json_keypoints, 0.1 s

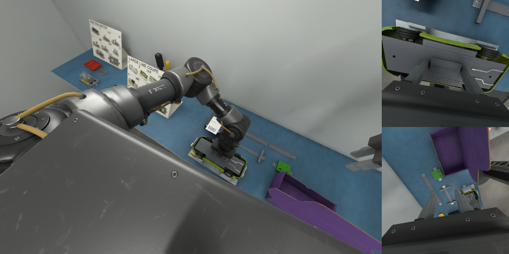R 430 -379 1220, 0 0 -100, -95 31 0, 45. L 372 -14 921, 0 1 -100, -11 -99 -1, 80. Base. Camera 109 29 1616, 44 22 -87, 45 -89 0
{"right": {"points": [430.7, -378.2, 1339.7, 461.2, -388.6, 1219.7, 399.3, -368.8, 1219.8]}, "left": {"points": [371.9, -15.3, 1041.0, 366.4, -64.3, 920.7, 377.2, 35.4, 921.4]}, "base": [0.0, 0.0, 0.000]}

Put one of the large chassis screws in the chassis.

{"right": {"points": [435.9, -379.4, 1324.5, 454.1, -386.8, 1204.5, 416.6, -372.9, 1204.6]}, "left": {"points": [372.1, -15.4, 1057.9, 366.1, -67.4, 937.5, 377.7, 38.1, 938.2]}}
